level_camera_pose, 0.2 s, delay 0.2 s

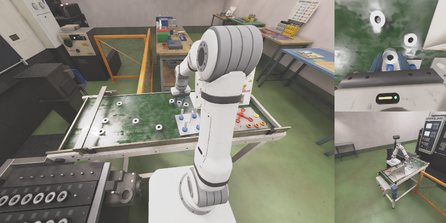R 81 521 545, 0 100 0, 97 0 24, 39. Base. Head -6 48. Camera 597, 0 74 67, 100 0 0
R520630386500600500597500524039 B500500500 E500500

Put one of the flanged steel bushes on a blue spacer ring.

R521625383500600500597500524000
